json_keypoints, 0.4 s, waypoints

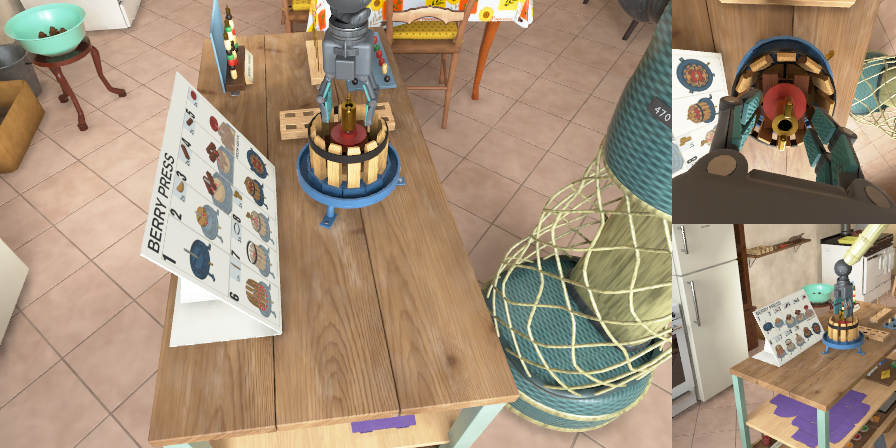R 668 -249 209, 0 0 -100, -89 46 0, 68. Base. Camera 909 414 726, -19 -61 -77, -95 32 -1
{"arm": {"points": [668.2, -249.2, 328.5, 706.7, -269.7, 208.4, 628.6, -229.3, 208.6]}, "base": [0.0, 0.0, 0.000]}

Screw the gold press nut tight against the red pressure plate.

{"arm": {"points": [667.4, -250.7, 328.3, 708.3, -234.1, 208.4, 626.7, -266.9, 208.3]}}
